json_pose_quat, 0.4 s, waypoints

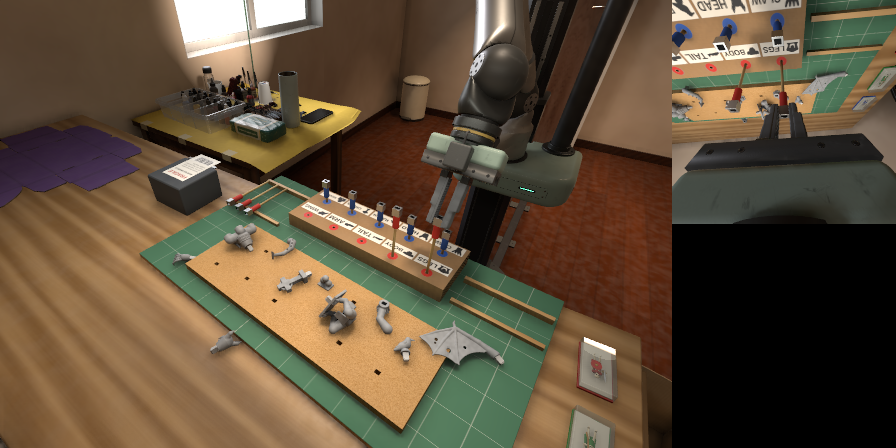R 663 27 160, 50 -4 -87, 7 100 0, 13. Base. Camera 1122 138 491, -66 -44 -61, -56 83 0
{"arm": {"position": [0.663, 0.027, 0.160], "rotation": [0.259, 0.032, 0.965, -0.010], "gripper": 0.013}, "base": [0.000, 0.000, 0.000]}

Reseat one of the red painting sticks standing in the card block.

{"arm": {"position": [0.663, 0.027, 0.150], "rotation": [0.258, 0.033, 0.965, -0.010], "gripper": 0.000}}
